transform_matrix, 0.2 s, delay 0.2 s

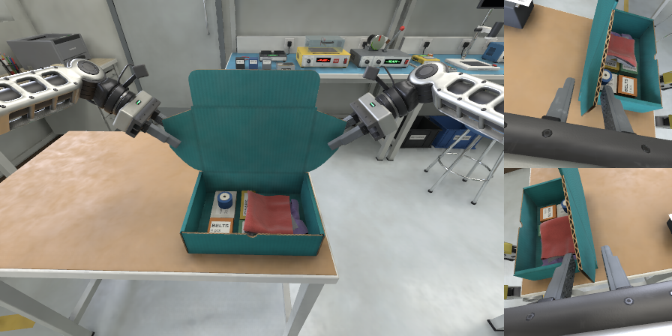R 565 -193 194, 2 77 -64, 100 -2 0, 36. L 573 181 195, -2 -76 -65, -100 2 0, 36. Base. Head 0 40. Camera 125 0 473, 77 0 -64, 0 -100 0
right matrix: 0.015 1.000 0.015 0.565 0.641 -0.021 0.767 -0.193 0.768 -0.002 -0.641 0.194; gripper: 0.036
left matrix: -0.014 -1.000 -0.018 0.573 -0.648 0.023 -0.762 0.181 0.762 0.001 -0.648 0.195; gripper: 0.036
base: 0.000 0.000 0.000
head: -0.001 0.699

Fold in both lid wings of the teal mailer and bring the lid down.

right matrix: 0.021 1.000 0.010 0.564 0.641 -0.021 0.767 -0.193 0.767 -0.010 -0.641 0.194; gripper: 0.034
left matrix: -0.014 -1.000 -0.019 0.572 -0.641 0.024 -0.767 0.183 0.767 0.001 -0.641 0.195; gripper: 0.034
head: -0.004 0.699
